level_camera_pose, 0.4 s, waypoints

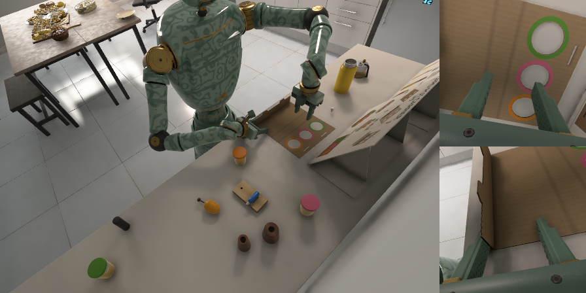R 84 745 684, 67 52 53, 61 1 -79, 58. L 255 675 668, -1 100 1, 61 1 -79, 50. Base. Camera 762, -11 78 61, 99 14 0
R521686421567552553561501421058 L564669417499600501561501421050 B500500500

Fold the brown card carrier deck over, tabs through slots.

R521688421566554552560504420057 L573675398500600500561500420050
